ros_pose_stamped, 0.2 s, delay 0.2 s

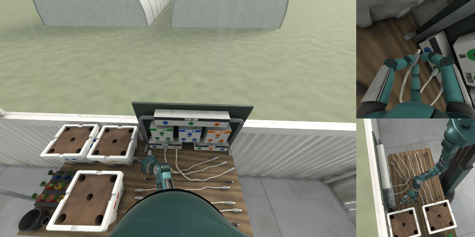R 489 137 856, 78 11 -62, 34 -90 26, 17, tips 0 -11 154, 19 11 152, -16 9 154. Base. Camera 108 -8 1623, 67 -7 -74, -10 -100 0
pose: {position: {x: 0.4886, y: 0.1374, z: 0.8560}, orientation: {x: 0.873, y: 0.215, z: 0.435, w: 0.044}}
gripper: {position: 0.0174}
thumb: {thumb_x: 0.0000, thumb_y: -0.0109, thumb_z: 0.1536}
index: {index_x: 0.0192, index_y: 0.0111, index_z: 0.1525}
middle: {middle_x: -0.0156, middle_y: 0.0090, middle_z: 0.1539}
base: {forward: 0.0000, left: 0.0000, turn_left: 0.000}

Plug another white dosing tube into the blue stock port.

pose: {position: {x: 0.5030, y: 0.1267, z: 0.8512}, orientation: {x: 0.893, y: 0.089, z: 0.432, w: 0.086}}
gripper: {position: 0.0027}
thumb: {thumb_x: 0.0000, thumb_y: 0.0001, thumb_z: 0.1485}
index: {index_x: 0.0191, index_y: 0.0114, index_z: 0.1524}
middle: {middle_x: -0.0006, middle_y: 0.0000, middle_z: 0.1459}
